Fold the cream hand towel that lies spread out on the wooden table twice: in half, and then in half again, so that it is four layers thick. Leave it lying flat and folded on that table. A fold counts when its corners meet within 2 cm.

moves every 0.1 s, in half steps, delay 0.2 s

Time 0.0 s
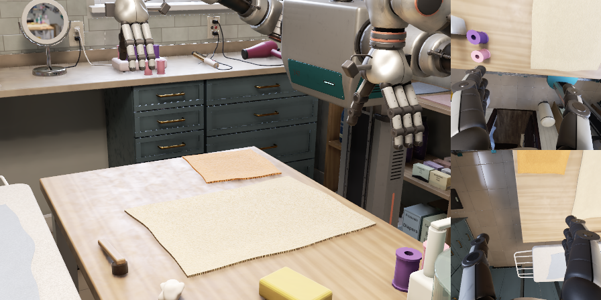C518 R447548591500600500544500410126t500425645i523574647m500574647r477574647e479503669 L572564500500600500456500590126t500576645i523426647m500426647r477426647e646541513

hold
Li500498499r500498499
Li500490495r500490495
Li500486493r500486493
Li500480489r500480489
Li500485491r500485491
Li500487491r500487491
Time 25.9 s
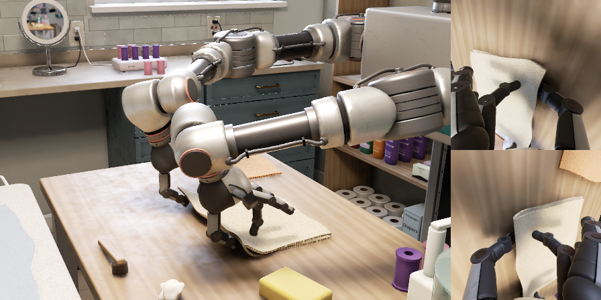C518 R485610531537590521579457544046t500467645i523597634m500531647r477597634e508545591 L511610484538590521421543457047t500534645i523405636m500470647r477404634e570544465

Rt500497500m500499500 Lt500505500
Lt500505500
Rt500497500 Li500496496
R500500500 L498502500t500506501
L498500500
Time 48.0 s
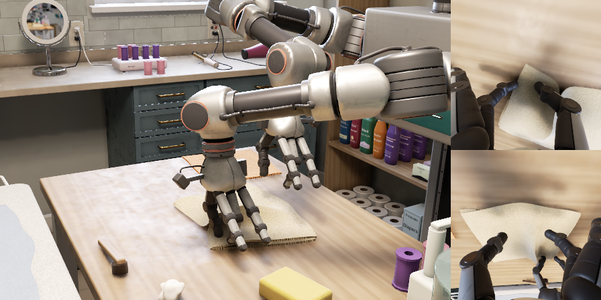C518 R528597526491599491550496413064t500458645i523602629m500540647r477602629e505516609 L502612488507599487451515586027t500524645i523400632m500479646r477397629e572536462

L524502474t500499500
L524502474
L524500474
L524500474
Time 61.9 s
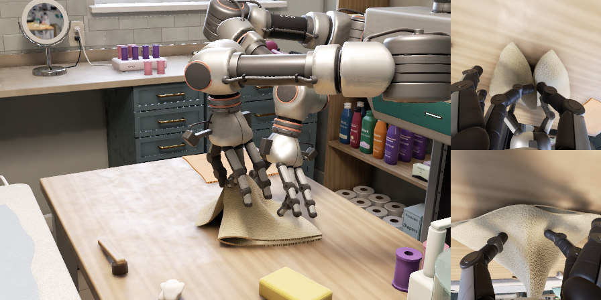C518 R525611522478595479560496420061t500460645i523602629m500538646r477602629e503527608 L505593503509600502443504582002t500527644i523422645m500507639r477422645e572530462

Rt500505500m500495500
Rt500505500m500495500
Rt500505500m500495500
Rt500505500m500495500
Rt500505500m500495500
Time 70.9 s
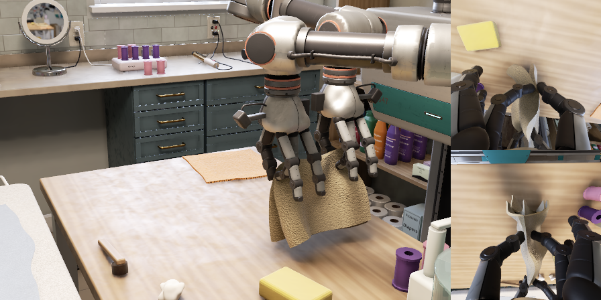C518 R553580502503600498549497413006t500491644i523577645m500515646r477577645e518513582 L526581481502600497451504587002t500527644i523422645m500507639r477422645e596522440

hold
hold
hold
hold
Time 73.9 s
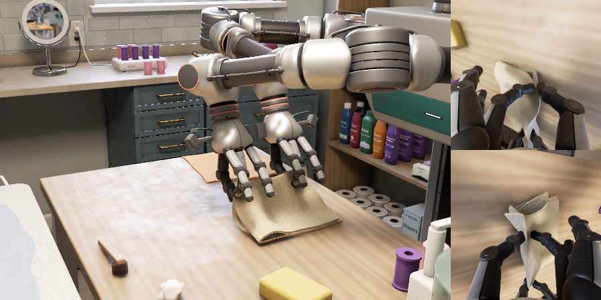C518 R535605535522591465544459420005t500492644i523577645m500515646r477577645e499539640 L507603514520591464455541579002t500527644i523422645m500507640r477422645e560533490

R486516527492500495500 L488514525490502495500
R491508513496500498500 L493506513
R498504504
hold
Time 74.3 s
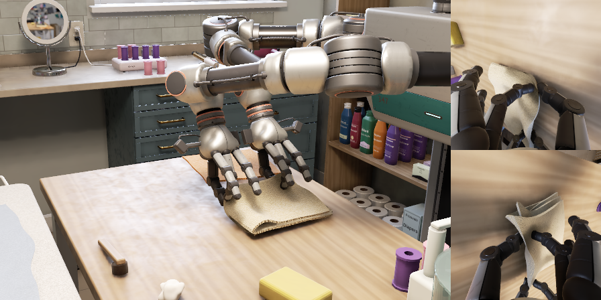C518 R531609542526586457542450425006t500492644i523577645m500515646r477577645e501543650 L503607521524587456458550576002t500527644i523422645m500507640r477422645e557537503

hold
L498500500
hold
Rt500521488i500503499m500465479r500503499 Lt500476491i500498499m500520485r500498499
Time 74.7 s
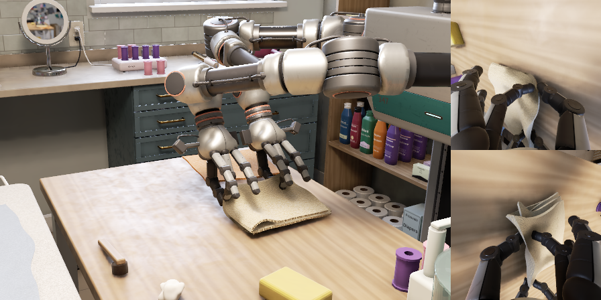C518 R531609542526586457542450425006t500492644i523577645m500515646r477577645e501543651 L503607521524587456458550576002t500527644i523422645m500507640r477422645e557537503

R498500498t500500497i500511494m500487493r500511494 Lt500491498i500489495m500495501r500489494
Rt500474501i500516491m500516500r500516491 L500498498t500510501i500484491m500463507r500486492
R500498500t500470501i500518489m500527501r500518489 Lt500517501i500482489m500457507r500482489
R500496500t500466500i500516489m500531501r500516489 L500498500t500520501i500487491m500454504r500484489
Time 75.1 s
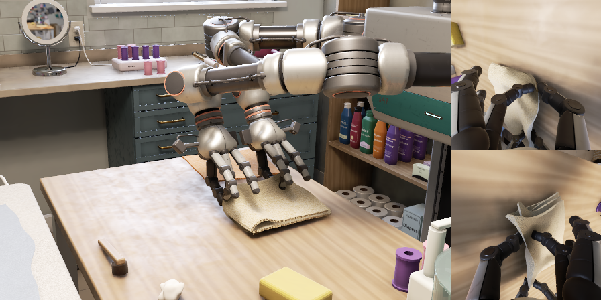C518 R531609542526586457542450425010t500488644i523583642m500515645r477583642e501543651 L503607521524587456458550576004t500526644i523416642m500504640r477416642e557537503

Rt500479499m500519500 L500498502t500513500i500490492m500475500
R498492502t500490500i500506495m500506500r500506495 L498492504t500506500m500489500
R495484506t500498500 L495486510t500502500m500498500r500498498
R495472508506500503500i500501499r500501499 L493474511506498503500i500497497
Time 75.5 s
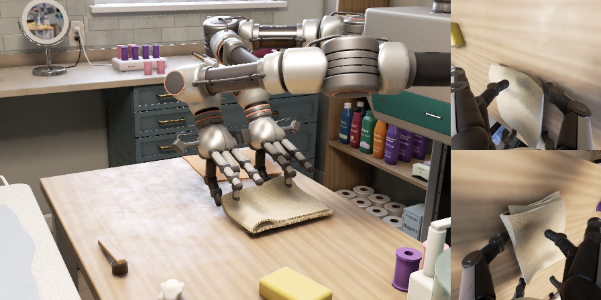C518 R531608542526587457542450424069t500457645i523601631m500543646r477601631e501542651 L503606521524587456458550576067t500543645i523400631m500458646r477399630e557537503

R497456506515500509500m500499500 L493458509515498507500
R507440493527500516500e493426439 L498444498527500514500r500498498
R520432474538500521500e495402395 L507438485538500521500r500497497
R529436466542502524500 L510442475542498524500
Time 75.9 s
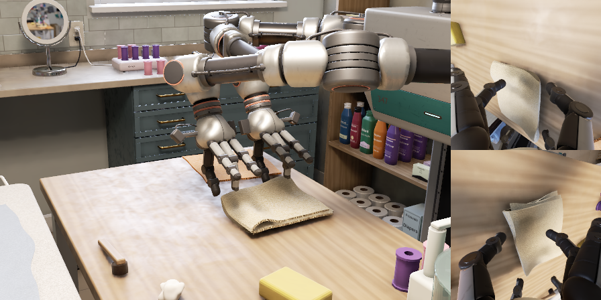C518 R530601544522591464544458421069t500456645i523602629m500542647r477602629e500533646 L501599524520591463456542579069t500544645i523400631m500457647r477400631e558531496

R529454468538502523500 L510458475540498520500
R526474480528500519500 L506476482531500515500
R519488494519500512500 L501490490517500510500
R512496501510500505500 L498498496510500505500
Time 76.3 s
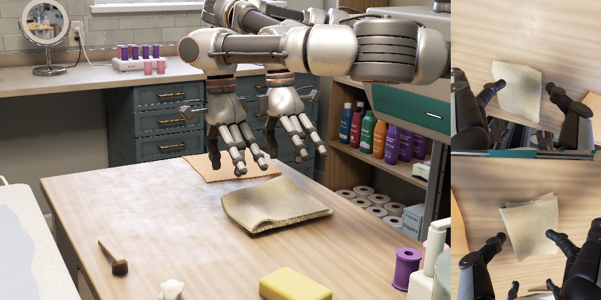C518 R536589538505599491548490413068t500456645i523602629m500542647r477602629e503516621 L503589519505599491451510587069t500544645i523400631m500457647r477400631e567526473

hold
hold
hold
R504512500496498502500 L512514499496498498500
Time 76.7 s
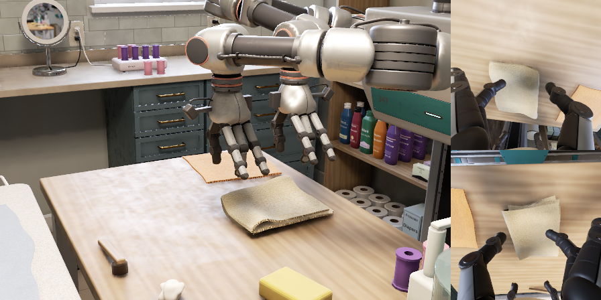C518 R538588538501600497548497412068t500456645i523602629m500542647r477602629e504514617 L503588519502600498451503587069t500544645i523400631m500457647r477400631e568527470

R506526501492494503500 L526528500494496495500
R508540503488492503500 L532540501492492495500e503504494
R506548505484492505500 L530548503490492495500
R503554506486494505500 L524552502492494495500
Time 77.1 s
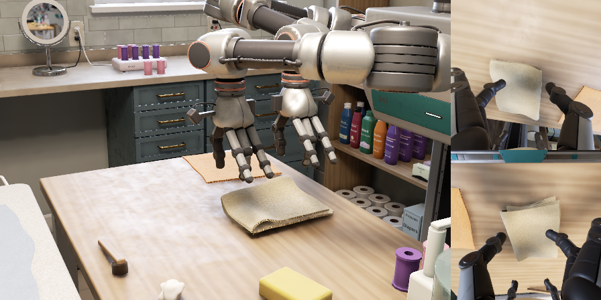C518 R539592538500600493551494414068t500456645i523602629m500542647r477602629e502518619 L507592518504600495449506586069t500544645i523400631m500457647r477400631e569528469

R503556506492496501500e491536509 L516556503494496495500
R502548504496498500500 L508550503
R498536504 L502536502
R497526506 L500526502
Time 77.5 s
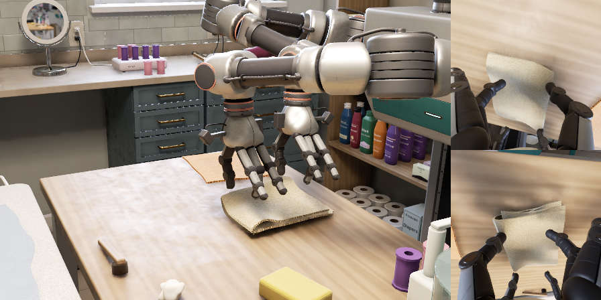C518 R540604539499599485554488417068t500456645i523602629m500542647r477602629e500526621 L511604519507599489446513583069t500544645i523400631m500457647r477400631e568533470

R498522504 L500520502
R498514502 L500514500
R498510500 L500510498
Lt500499500
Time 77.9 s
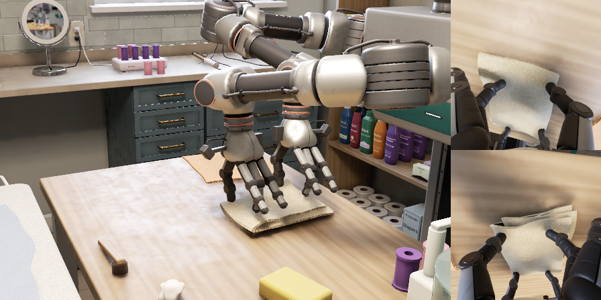C518 R539609540498599485554488417069t500456645i523602629m500542647r477602629e500529621 L511609520507599490446513583069t500544645i523400631m500457647r477400631e567535470

Rt500501500
hold
hold
R498486502500500502500 L500488500
R498470504 L498472500
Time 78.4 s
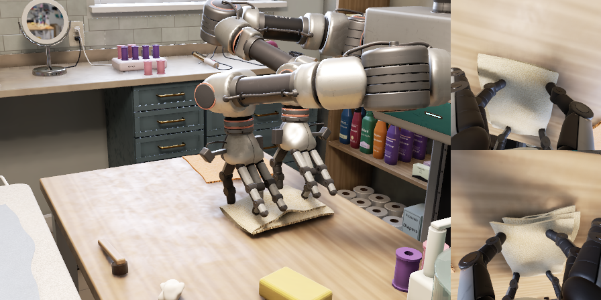C518 R539610540498599484554488417069t500456645i523602629m500542647r477602629e500530622 L511610519507599490446512583069t500544645i523400631m500457647r477400631e567535470

R499454506 L501454494
R497440510 L501438486
R490426519502500500500 L503424470502500502500
R483418529504500498500e512440541 L504418452504500502500
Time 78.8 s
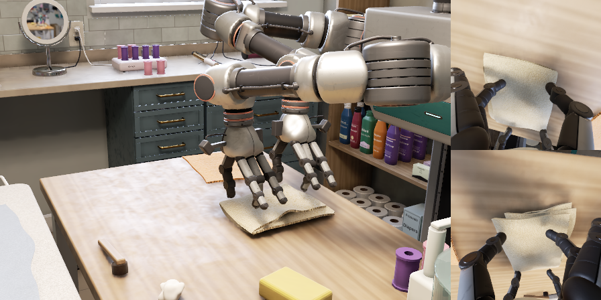C518 R538600541498599484555488417068t500456645i523602629m500542647r477602629e501523625 L511600518507599490446512583069t500544645i523400631m500457647r477400631e568530469

R479424538508500499500 L508426434506500503500
R474436548512500499500 L509438420506500503500
R469450554512500499500 L510450409506500503500
R465462557510500497500 L510462405506500503500
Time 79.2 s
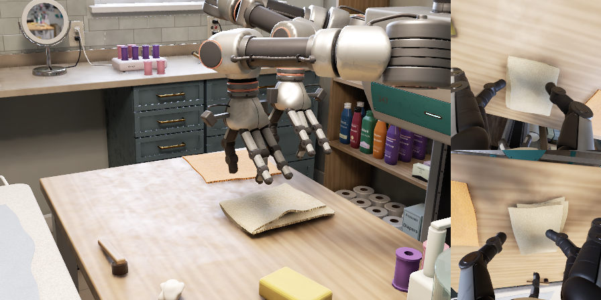C518 R534585548498599488554491417068t500456645i523602629m500542647r477602629e503512635 L513586507504600493446509583068t500544645i523400631m500457647r477400631e577523458

R465474561510500497500 L509474400506500505500
R465482561510500499500 L509482400506500503500
R469488554510500501500e510496547 L510488411504500502500
R474494546508500499500e511494539 L509492424502500502500
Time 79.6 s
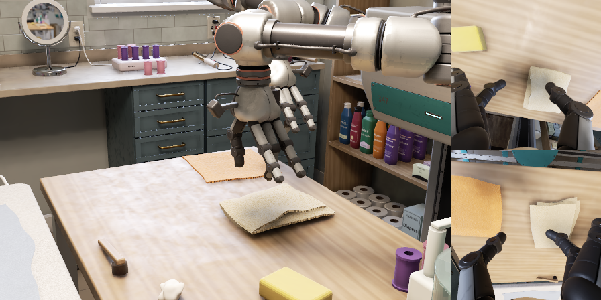C518 R527578561499600495555496416068t500456645i523602629m500542647r477602629e505510648 L515578485501600498445503584068t500544645i523400631m500457647r477400631e588522446

R481496534 L505496442
R486498525504500500500 L504498460500500500500
R493500515 L502500480
hold
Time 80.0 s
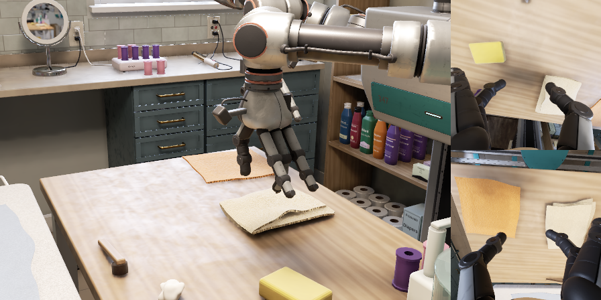C518 R522576570500600499555499416068t500456645i523602629m500542647r477602629e507510656 L516576470500600500446501584068t500544645i523400631m500457647r477400631e594523441

hold
hold
R510502475500490500500
R523506448500480500500
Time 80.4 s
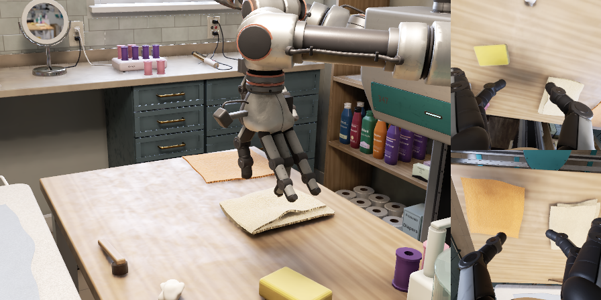C518 R522576572500600500555500416068t500456645i523602629m500542647r477602629e507510656 L516576469500600499446501584068t500544645i523400631m500457647r477400631e594523441

R535510423500470500500
R540510409500460498500e487498396
R545512404500456498500e494496391
R544516406498454500500 L500500500
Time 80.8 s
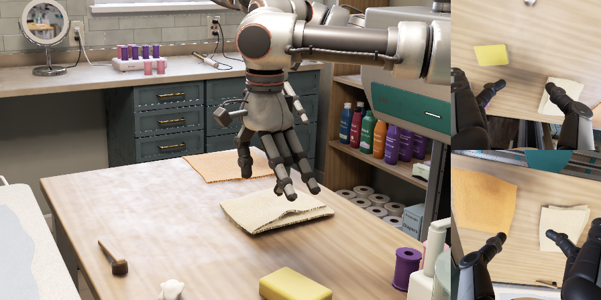C518 R527578559500600500569500428068t500456645i523602629m500542647r477602629e504509638 L516576469500600499446501584068t500544645i523400631m500457647r477400631e594523441

R544520408498450500500
R542524407498444498500
R542530407498440498500e513526399
R540534413498438500500
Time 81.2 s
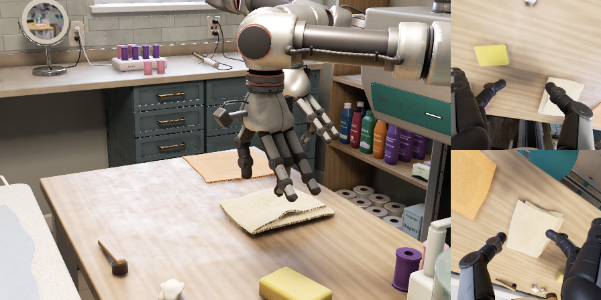C518 R537581538501600501591500458068t500456645i523602629m500542647r477602629e505513614 L516576469500600499446501584068t500544645i523400631m500457647r477400631e594523441

R535538423498434500500
R530542432498434498500
R525548442498434498500
R520554452498434500500e517538449
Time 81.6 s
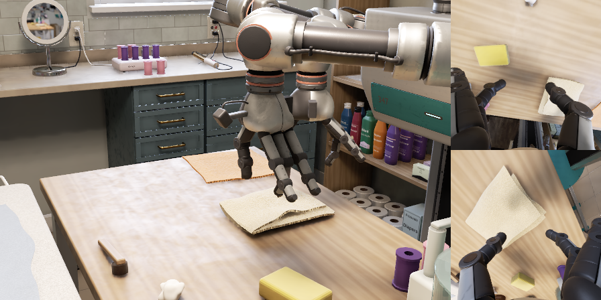C518 R546589520502600501600498505068t500456645i523602629m500542647r477602629e509520594 L516576468500600499446501584068t500544645i523400631m500457647r477400631e594523441

R517562463498442500500
R513566471498454500500
R508566483498472500500
R503558492
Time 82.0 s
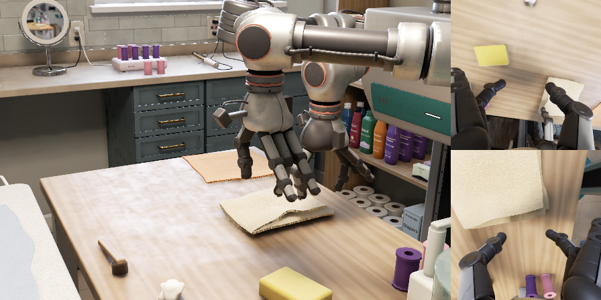C518 R550604509502600502585497553068t500456645i523602629m500542647r477602629e512530584 L516576469500600499446501584068t500544645i523400631m500457647r477400631e594523441

R500542498
R500528502
R498514504
R493504507
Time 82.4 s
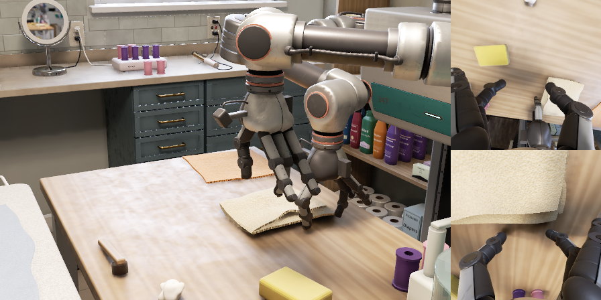C518 R551613508502600502582497556068t500456645i523602629m500542647r477602629e513536582 L516576469500600499446501584068t500544645i523400631m500457647r477400631e594523441

R491502511
R491502511
R493502511
R493502511t500499500
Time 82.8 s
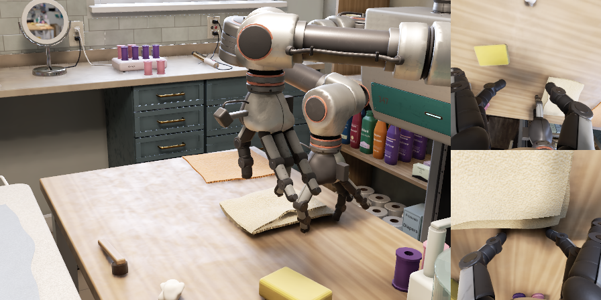C518 R549614510502600501582498557068t500457645i523602629m500542647r477602629e511537584 L516576469500600499446501584068t500544645i523400631m500457647r477400631e594523441

R493502509
R493502509
R493502509
R493502509
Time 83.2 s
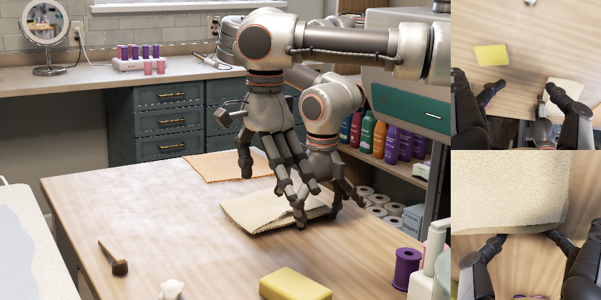C518 R548614511502600501582498557068t500456645i523602629m500542647r477602629e510536586 L516576469500600499446501584068t500544645i523400631m500457647r477400631e594523441

hold
R498500502
R502498496e502494496
R505494492e505490492
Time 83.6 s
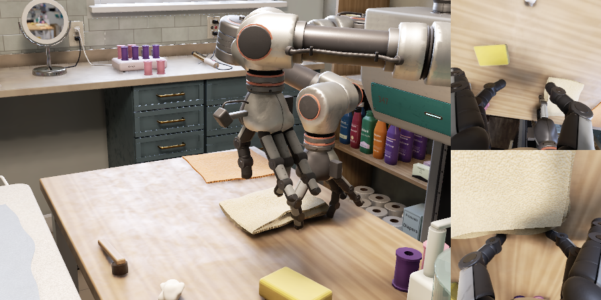C518 R548614512502600501582498557069t500456645i523602629m500542647r477602629e510536587 L516576469500600499446501584068t500544645i523400631m500457647r477400631e594523441

R505480490
R505466492
R502456500
R498454504
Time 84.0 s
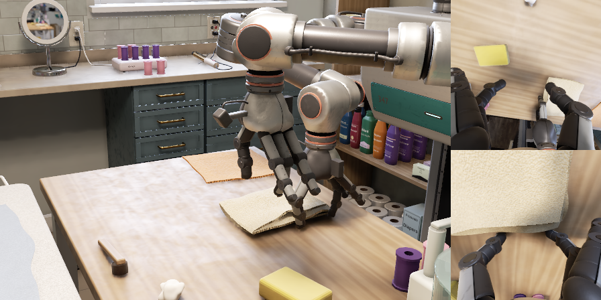C518 R548611511502600501583498556069t500456645i523602629m500542647r477602629e511533586 L516576469500600499446501584068t500544645i523400631m500457647r477400631e594523441

R498472504
R498490502
hold
hold
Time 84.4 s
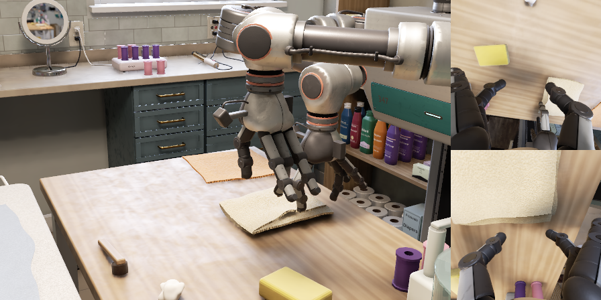C518 R548603512502600501583498556069t500456645i523602629m500542647r477602629e510530587 L516576469500600499446501584068t500544645i523400631m500457647r477400631e594523441

R493500509
R486500519
R480504526
R475508530
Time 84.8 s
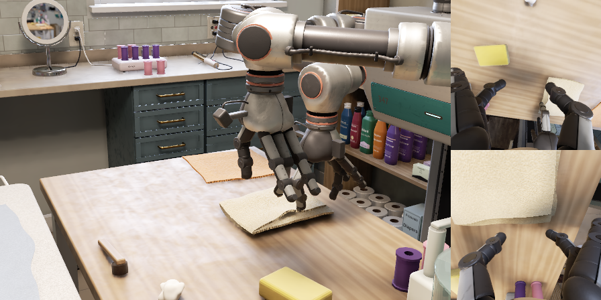C518 R547603513502600501583498556069t500456645i523602629m500542647r477602629e509530589 L516576468500600499446501584068t500544645i523400631m500457647r477400631e594523441

R477518528
R484526523e490506521
R491526513
R496520504
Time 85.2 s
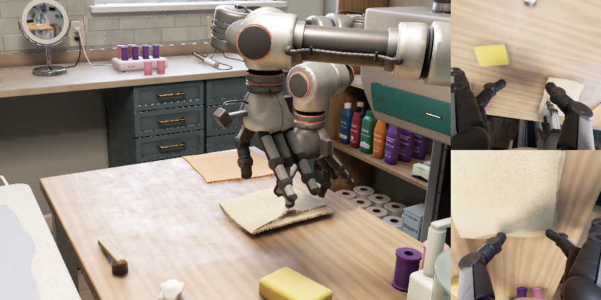C518 R542607519502600501583498556069t500456645i523602629m500542647r477602629e506531595 L516576469500600499446501584068t500544645i523400631m500457647r477400631e594523441

R500514500t500501500
R500510500
hold
R500504500
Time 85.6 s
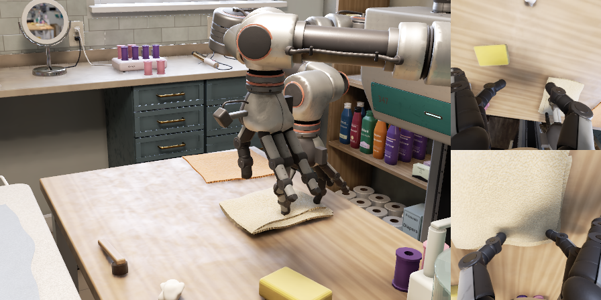C518 R542610520502600501583498556068t500456645i523602629m500542646r477602629e506533596 L516576469500600499446501584068t500544645i523400631m500457647r477400631e594523441

R502504498
R502504496500502500500
R504504496500504498500
R507504495500504498500
R507504493502504500500
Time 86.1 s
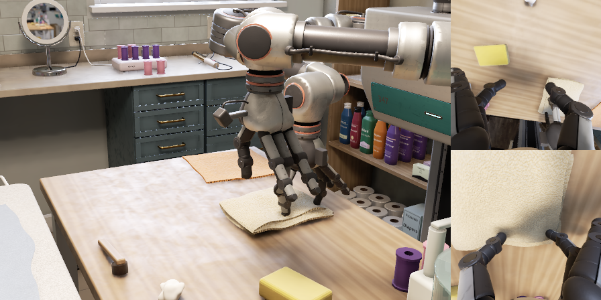C518 R542610520502600501583498555068t500457645i523602629m500542646r477602629e506533595 L516576469500600499446501584068t500544645i523400631m500457647r477400631e594523441

R507504493t500500501
R505504494500502498500
R505504494500502498500
R504504496500502500500
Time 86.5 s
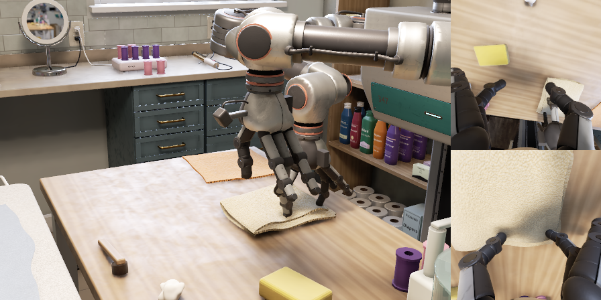C518 R543610518502600502585498553068t500456645i523602629m500542646r477602629e507533594 L516576469500600499446501584068t500544645i523400631m500457647r477400631e594523441

R502504498
hold
Rm500500501
hold
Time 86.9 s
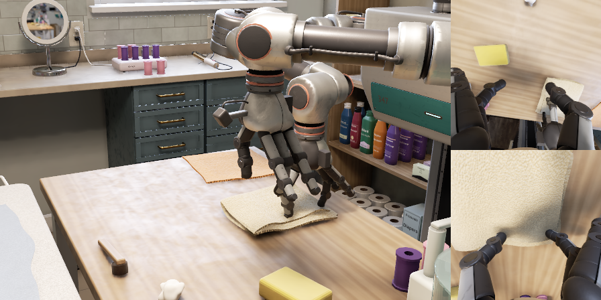C518 R543610518501600501585498552068t500456645i523602629m500542647r477602629e507533593 L516576469500600499446501584068t500544645i523400631m500457647r477400631e594523441

hold
R502498498500500498500
R502492498
R502480498t500500499
R502462496500500498500
R505438494m500500499
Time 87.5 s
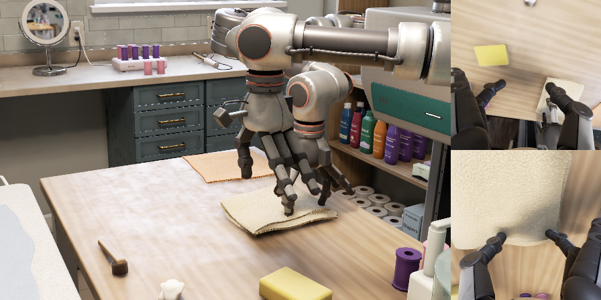C518 R544608518502600501585497552068t500456645i523602629m500542647r477602629e507532593 L516576469500600499446501584068t500544645i523400631m500457647r477400631e594523441

R507420491
R511414485e513448491
R514418481e517448485
R514436481
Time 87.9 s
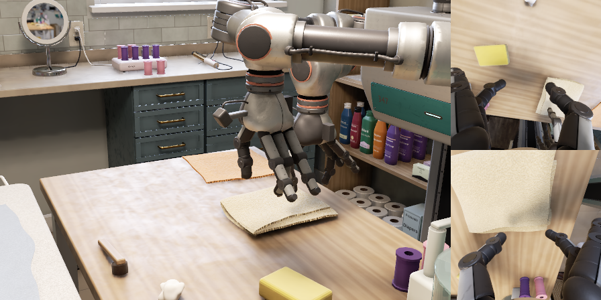C518 R546590515503600501585497552068t500456644i523602629m500542646r477602629e509523593 L516576469500600499446501584068t500544645i523400631m500457647r477400631e594523441

R511456485
R507478493
R500494498
hold
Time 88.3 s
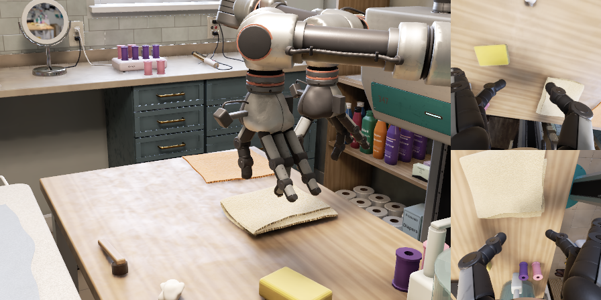C518 R548582513503600501585497552068t500456644i523602629m500542646r477602629e511517590 L516576469500600499446501584068t500544645i523400631m500457647r477400631e594523441

hold
R504506504500514502500t500503500m500497500
R509512511501530506500t500509500m500492500
R511518515503542508500t500512500m500488500
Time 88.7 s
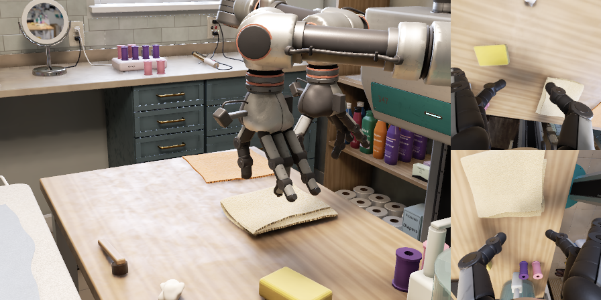C518 R548582513502600501587497549067t500457644i523602629m500541646r477602629e511517590 L516576469500600499446501584068t500544645i523400631m500457647r477400631e594523441

R513524515503550508500t500512500m500488500e507486495
R513524513501554510500t500511500m500489500e509484493
R513524513501554510500t500507499i500499501m500490498r500499501e509488491
R511526513503556508500t500501500i500500499m500499500r500500499e509492489
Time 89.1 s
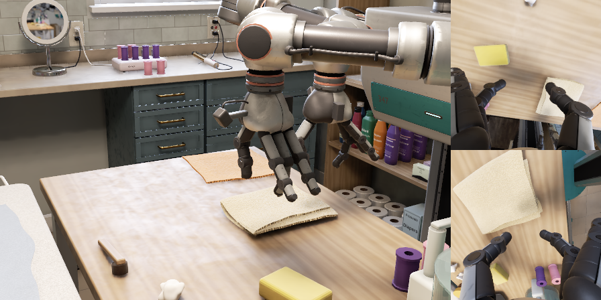C518 R550587516496600503599503514042t500469645i523602629m500529646r477602629e513515589 L516576469500600499446501584068t500544645i523400631m500457647r477400631e594523441

R509526511503556508500t500501500i500500499m500499500r500500499e511492485
R507526509501556510500t500510498i500498502m500485496r500497502
R505526508501554510500t500501501i500501499m500499501r500501499
R505524507503554510500t500504499i500500501m500494499r500501500
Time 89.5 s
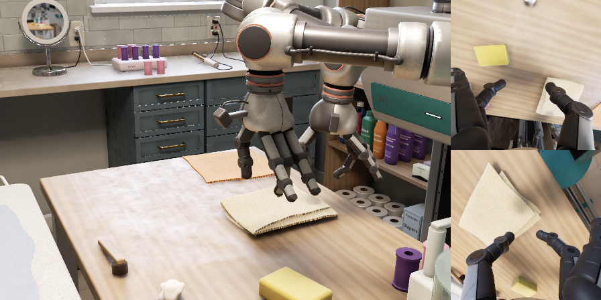C518 R552593519491599508595511472032t500473644i523602629m500523645r477601629e515513586 L516576469500600499446501584068t500544645i523400631m500457647r477400631e594523441

R506526505503556510500t500498501i500500499m500507502r500501500
R506526505501556510500i500502498r500501500e514496481
R504528504501552508500i500502498e514498481
R504534504501544506500i500501499
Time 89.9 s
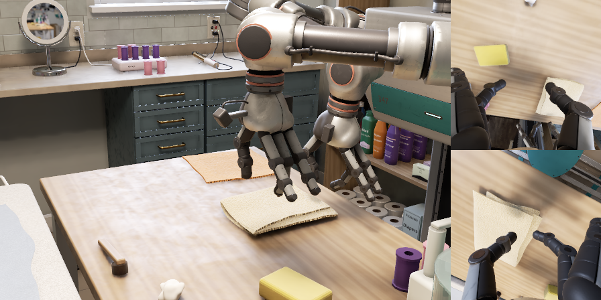C518 R553598520488598514574518436030t500475644i523602630m500522646r477603629e518513581 L516576469500600499446501584068t500544645i523400631m500457647r477400631e594523441

R504542504501532506500
R502542502500518504500
R502536502
R502528502
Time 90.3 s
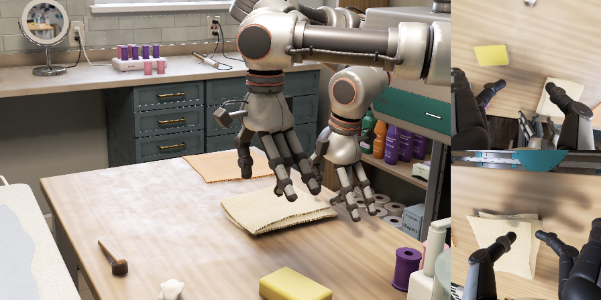C518 R554607521487598518555522419032t500474645i523602629m500524646r477602630e520516578 L516576469500600499446501584068t500544645i523400631m500457647r477400631e594523441

R500520500
R500512500
R500508500
hold
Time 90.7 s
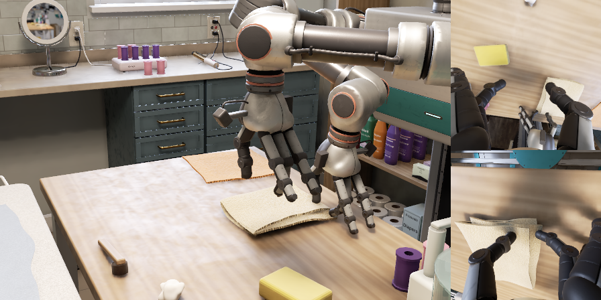C518 R554611521488598518555522419032t500474645i523602629m500524646r477601630e519519577 L516576469500600499446501584068t500544645i523400631m500457647r477400631e594523441

hold
Rm500502501
hold
Rt500502500m500499501
R502504498t500504500m500496501
R502504496
R505504494t500505500m500496500
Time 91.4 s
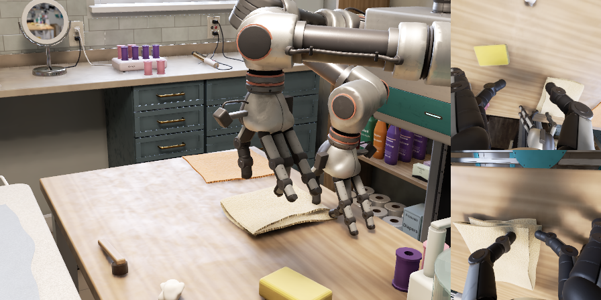C518 R554612521487598518555522419028t500475645i523603629m500521646r477601630e520519576 L516576469500600499446501584068t500544645i523400631m500457647r477400631e594523441

R505504494t500505500
R505502494t500505500
R505502494t500510496i500498502m500487495r500499500
R507504495t500520492i500495504m500473487r500497503
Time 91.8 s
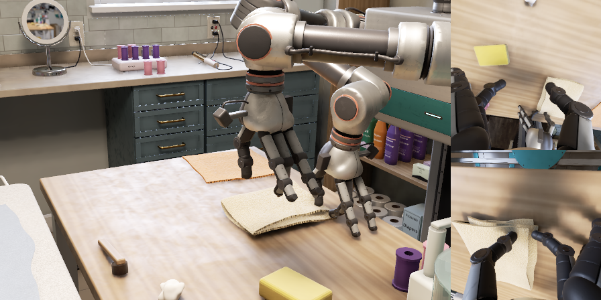C518 R555612520487598518555522419023t500476645i523603629m500517646r477601630e520519575 L516576469500600499446501584068t500544645i523400631m500457647r477400631e594523441

R505504494t500522491i500494505m500470485r500494505
R505502494t500515494i500494505m500483492r500493505
Rt500507498i500494505m500494498r500493505
Rt500503500i500493505m500498501r500493505
